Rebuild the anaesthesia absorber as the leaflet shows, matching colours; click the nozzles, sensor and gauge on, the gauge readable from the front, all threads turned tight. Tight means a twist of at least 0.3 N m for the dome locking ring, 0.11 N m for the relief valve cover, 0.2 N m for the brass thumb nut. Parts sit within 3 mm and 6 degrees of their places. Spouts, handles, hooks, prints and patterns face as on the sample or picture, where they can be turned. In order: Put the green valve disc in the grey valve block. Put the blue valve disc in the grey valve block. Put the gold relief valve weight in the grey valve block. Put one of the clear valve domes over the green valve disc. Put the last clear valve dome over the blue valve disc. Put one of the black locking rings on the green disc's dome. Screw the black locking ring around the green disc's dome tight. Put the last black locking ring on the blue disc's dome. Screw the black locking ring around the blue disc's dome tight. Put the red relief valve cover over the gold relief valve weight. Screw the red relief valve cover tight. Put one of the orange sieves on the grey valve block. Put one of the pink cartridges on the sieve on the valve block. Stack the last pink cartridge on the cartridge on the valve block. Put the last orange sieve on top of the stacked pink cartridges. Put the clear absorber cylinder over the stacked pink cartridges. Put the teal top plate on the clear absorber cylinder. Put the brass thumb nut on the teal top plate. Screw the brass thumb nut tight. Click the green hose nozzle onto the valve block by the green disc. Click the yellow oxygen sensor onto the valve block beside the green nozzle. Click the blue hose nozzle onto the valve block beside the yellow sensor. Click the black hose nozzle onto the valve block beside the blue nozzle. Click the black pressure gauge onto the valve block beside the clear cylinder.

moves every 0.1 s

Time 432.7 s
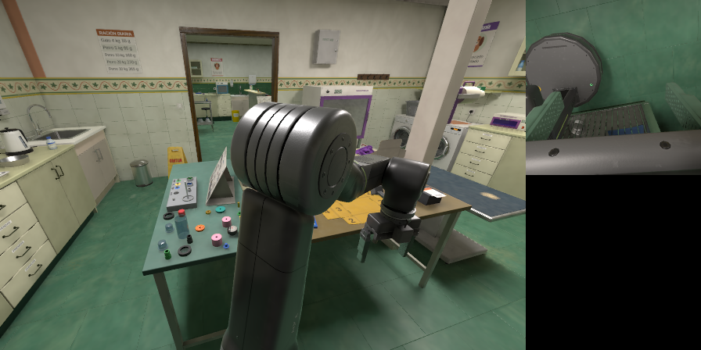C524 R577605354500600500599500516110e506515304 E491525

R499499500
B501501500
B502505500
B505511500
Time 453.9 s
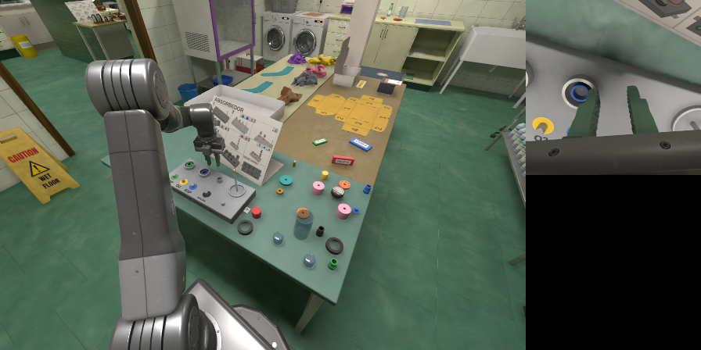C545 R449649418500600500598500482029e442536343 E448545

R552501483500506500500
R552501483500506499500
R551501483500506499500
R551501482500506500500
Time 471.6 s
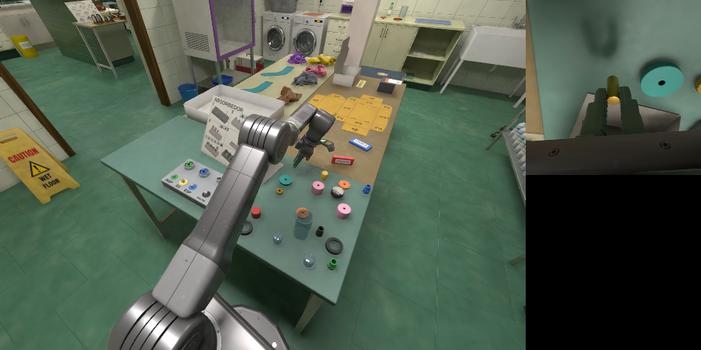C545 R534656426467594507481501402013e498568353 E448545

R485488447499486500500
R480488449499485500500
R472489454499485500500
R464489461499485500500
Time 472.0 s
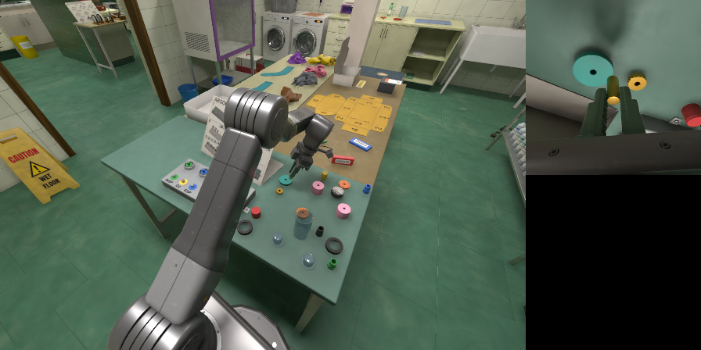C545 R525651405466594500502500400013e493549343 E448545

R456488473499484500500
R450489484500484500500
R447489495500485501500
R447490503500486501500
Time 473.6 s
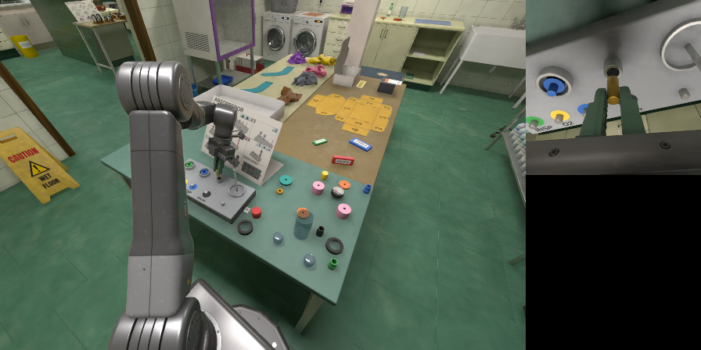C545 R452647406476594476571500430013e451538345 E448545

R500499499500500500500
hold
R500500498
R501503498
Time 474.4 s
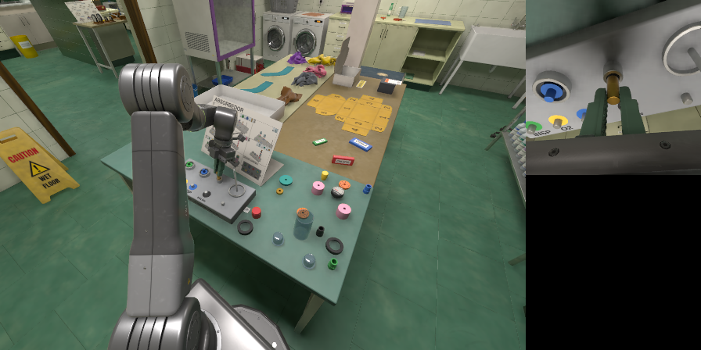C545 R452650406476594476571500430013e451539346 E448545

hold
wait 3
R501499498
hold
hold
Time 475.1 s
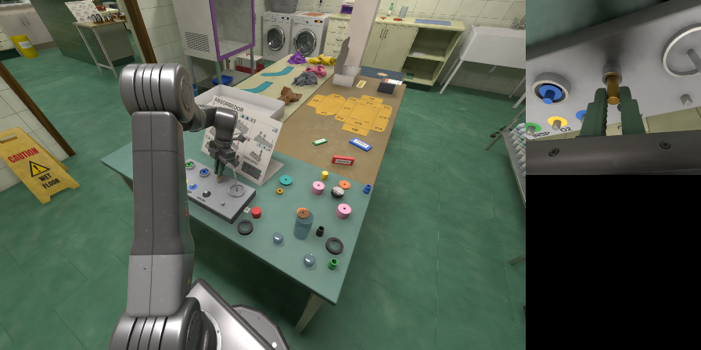C545 R452651406476594476571500430013e451539346 E448545

R500499499500500499500
hold
R500500499
R500504499
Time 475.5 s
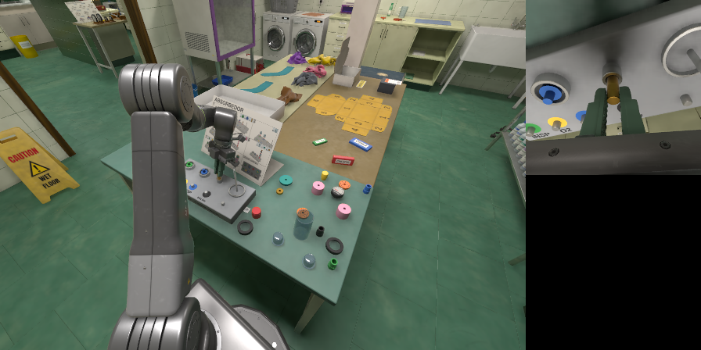C545 R452651406477594476571500430013e451540346 E448545

R500508499
R500509498
R500508499
R500504499
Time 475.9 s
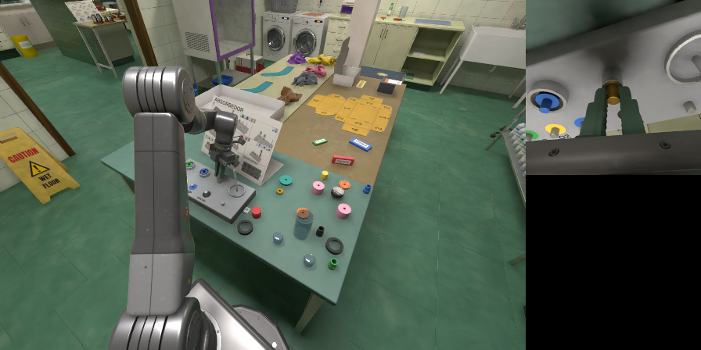C545 R452654406476594476571500430013e451541348 E448545

hold
hold
R500499499500500500512
hold
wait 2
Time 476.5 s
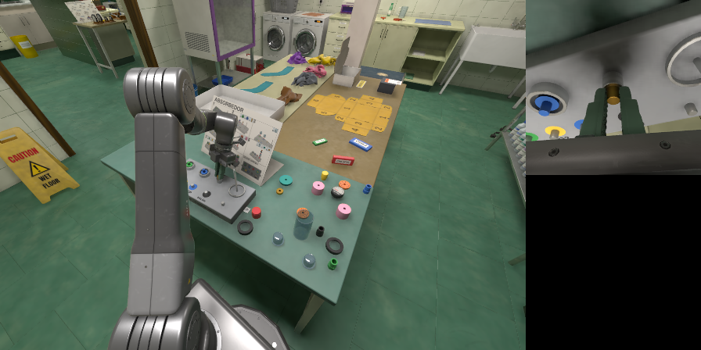C545 R452655406477594476571499430021e451542348 E448545

hold
hold
R500498498500500500528
R500490498
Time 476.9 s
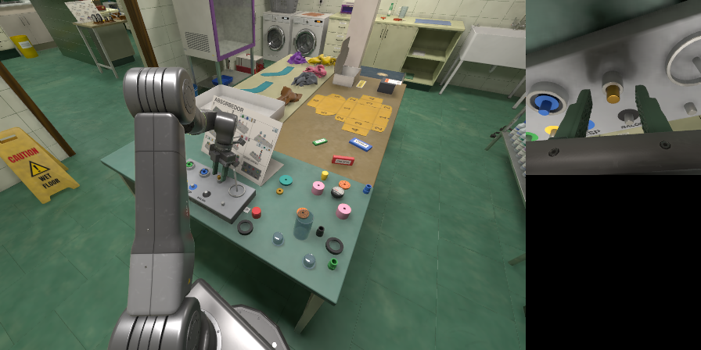C545 R452654405477594476571499430053e451541348 E448545

R500481496501500500500
R499470487
R499465475502499499500
R501470461503498498500
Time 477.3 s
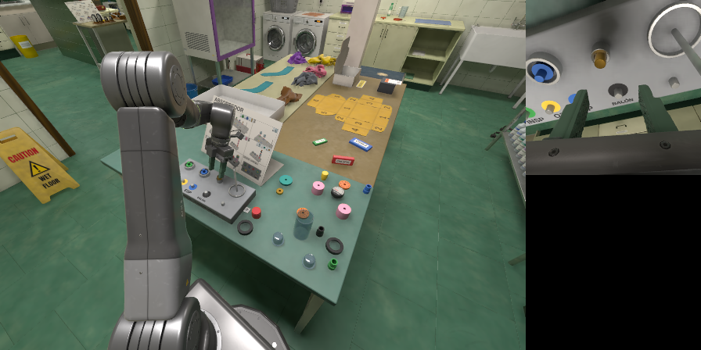C545 R452642398478595478572501430053e451533340 E448545

R504481451503497497500
R510492446503497497500
R515500446502497497500
R522505448502498497500
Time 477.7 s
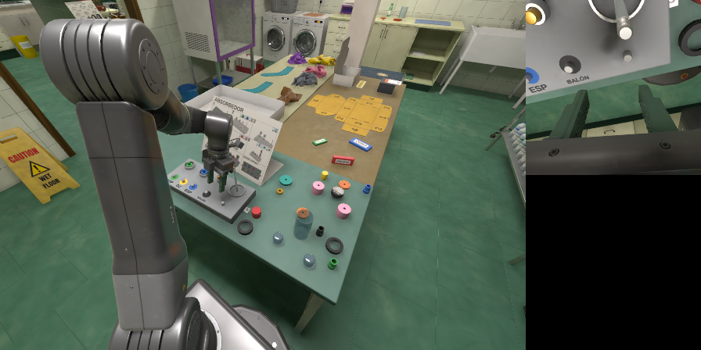C545 R457640377483597481574500433053e451520323 E448545

R527507452503498497500
R534507456503498497500
R539507460503497497500
R543508464503497497500
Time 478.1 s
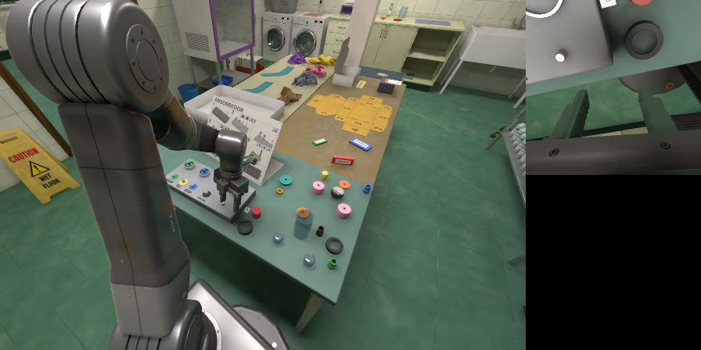C545 R469643360486598485576501435053e456515312 E448545

R545508468503498496500
R548508472503498496500
R550508474503497497500
R551508476503497497500
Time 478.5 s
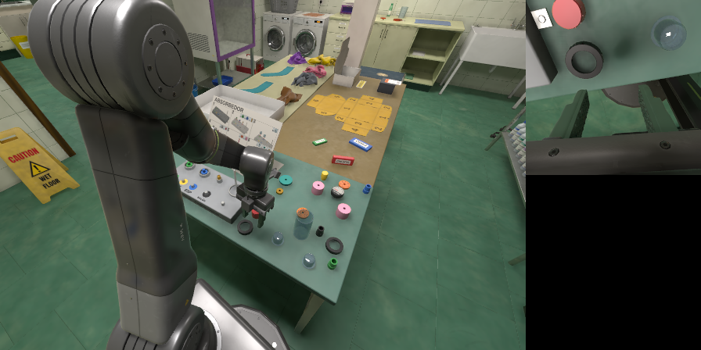C545 R492647347491599490579501439053e464514308 E448545

R551508477503498497500
R551508477503498497500
R551508477503498496500
R550508476503498496500
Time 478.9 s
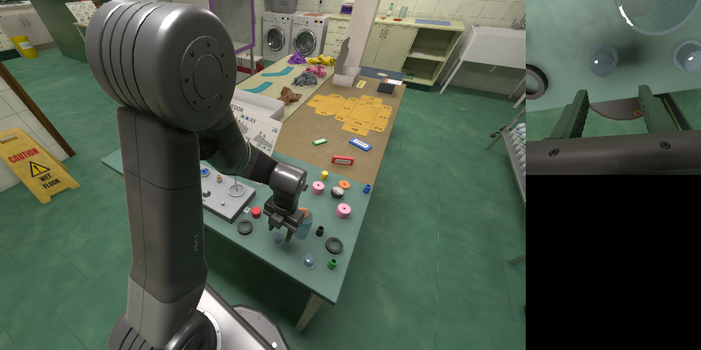C545 R514651337495600494581500441053e475515307 E448545

R549509475503497497500
R546510474503497497500
R540511474503498497500
R528512479503499497500
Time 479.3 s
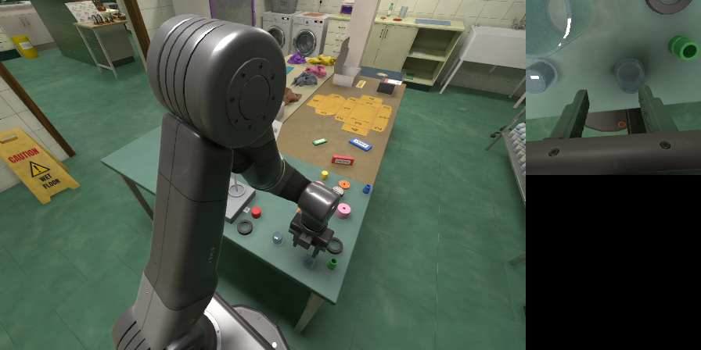C544 R532655325499600499583501444053e487518305 E448545

R517512486
R507508494
hold
hold
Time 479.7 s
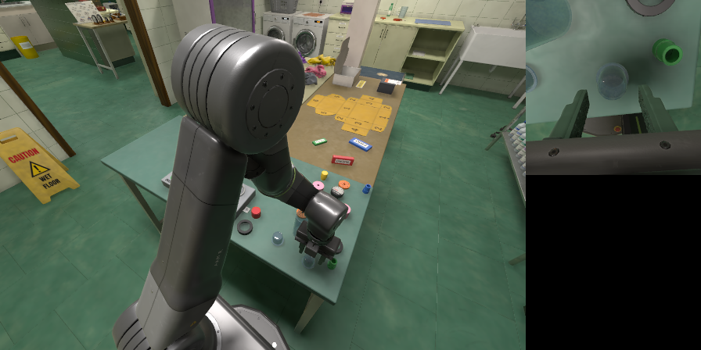C545 R535658323500600500583500444053e491520305 E448545

R499499500
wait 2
R499500500
R498500501
hold
R499500500
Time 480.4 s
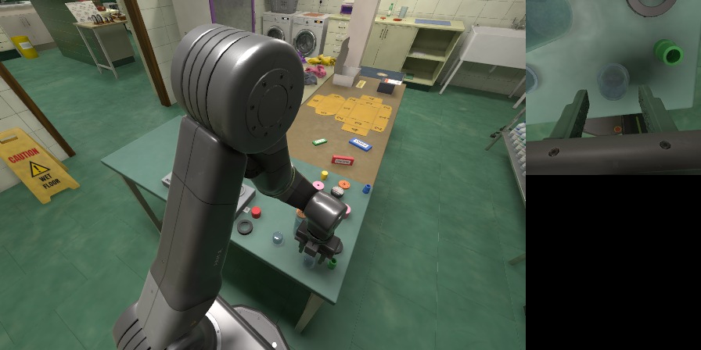C544 R535658323500600500583500444053e491520305 E448545

hold
hold
R499509500
R499518500
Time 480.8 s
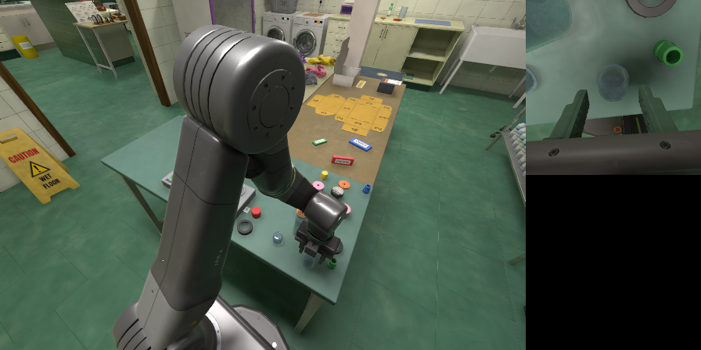C544 R535659323500600500583500444053e492520306 E448545

R499523500
R499521500
R499513499
hold
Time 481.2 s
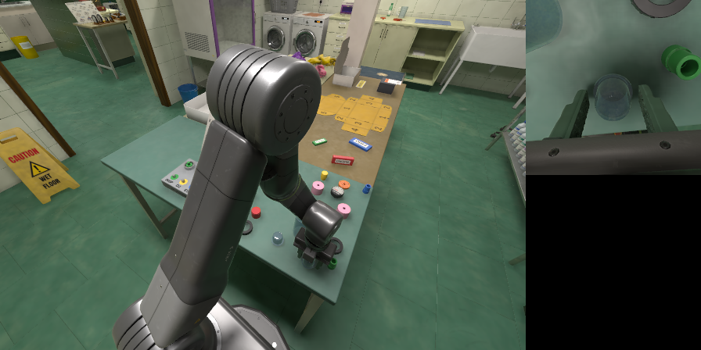C545 R535668323500600500583500444053e498525311 E448545

hold
R499499500500499500479
hold
hold
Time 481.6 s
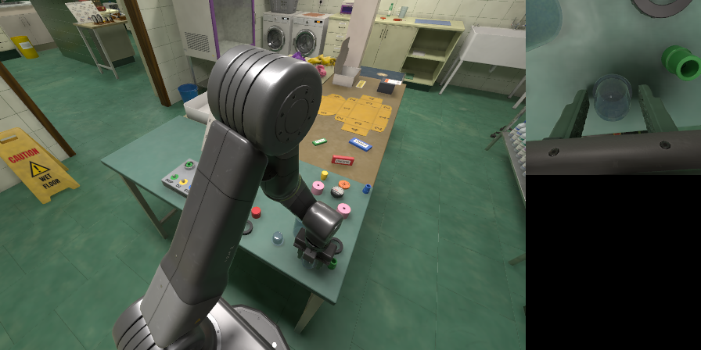C545 R535668323500600500583500445049e498525311 E448545

hold
R499500500500500500495
hold
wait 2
R496491500500500500504
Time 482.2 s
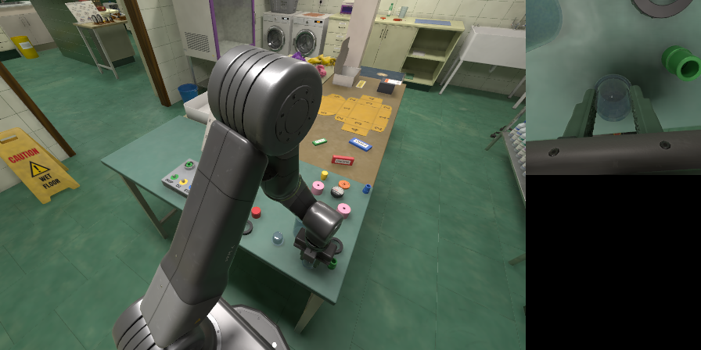C545 R535668323500600500583500445035e498525311 E448545

R492482502
R481475505
R468472509
R457473514
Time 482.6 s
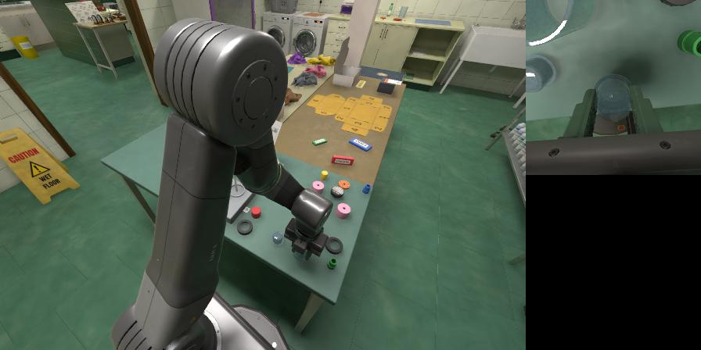C545 R527659326500600500583500445035e487519306 E448545

R452477517
R450485519
R449491520
R448495523
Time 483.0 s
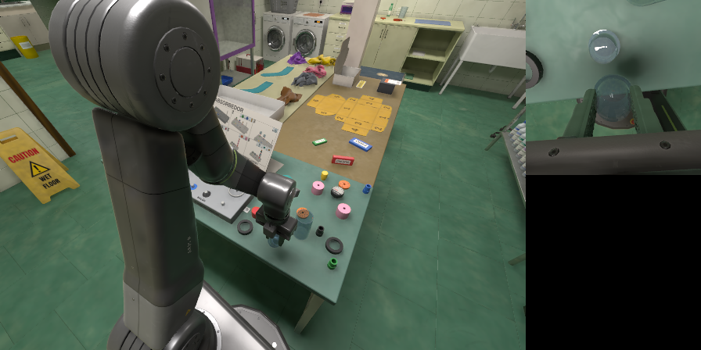C544 R507652334500600499583499445035e472513303 E448545

R448496525501499500500
R449497526
R451497527
R452497530
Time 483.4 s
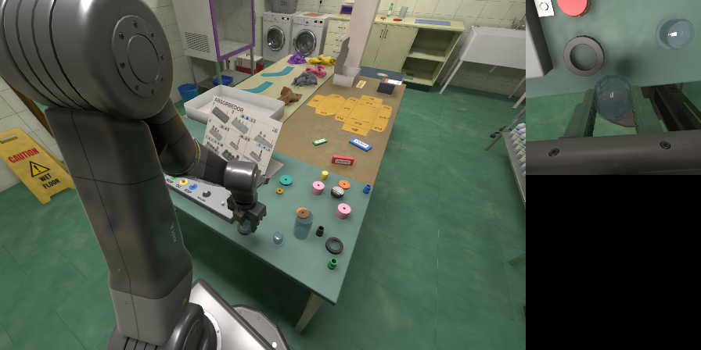C545 R484650346501600500584499445035e460512305 E448545

R452497531
R453497533
R455497535
R456497536
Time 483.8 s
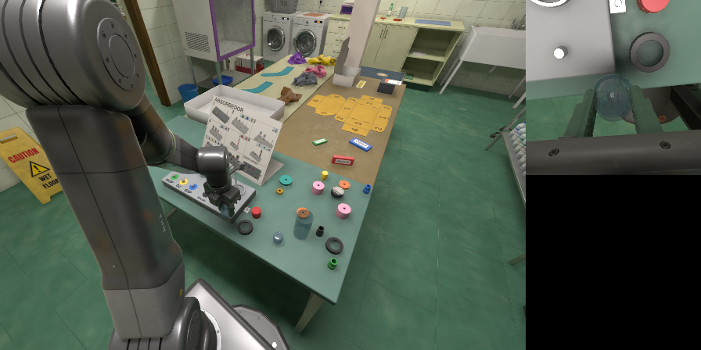C545 R464649360501600500584499445035e451513309 E448545

R457497537500499501500
R459497539
R461497540
R462497541
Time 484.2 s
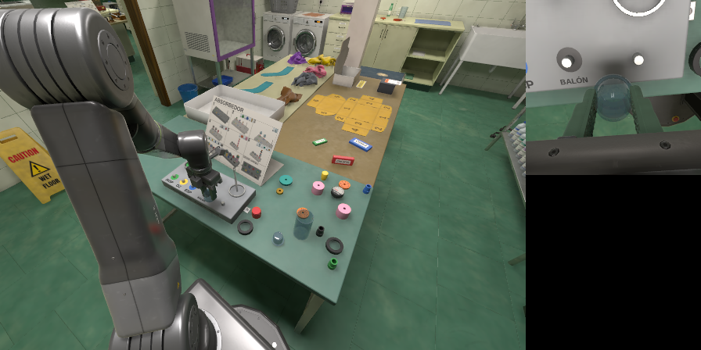C545 R447648377500600499584499446035e443517317 E448545

R464497542
R465496543
R467496544
R469497545501499500500
